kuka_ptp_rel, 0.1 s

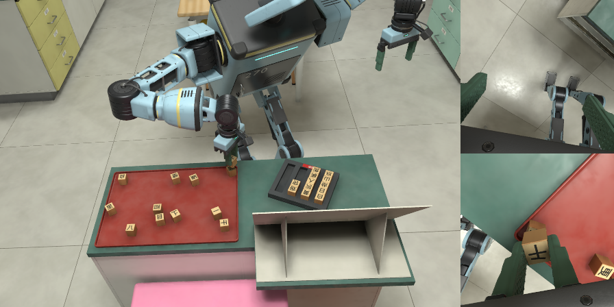R joints 135 66 -104 131 -88 85 31, 397 -284 93, -1 -1 -100, 55 -83 0, 25. L joints 16 129 34 117 128 -83 42, 413 312 282, 0 0 -100, 0 -100 0, 110. Torso joints 311. Base. Camera 1286 -592 1056, -67 23 -71, 40 91 -8

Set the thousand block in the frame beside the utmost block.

R: PTP_REL {A1 -0.61, A2 -4.04, A3 0.54, A4 -2.57, A5 0.29, A6 -0.22, A7 -7.33}
R: GRIP(0.0)
L: PTP_REL {A1 -0.05, A2 -0.03, A3 -0.04, A4 0.02, A5 -0.05, A6 0.05, A7 -0.01}
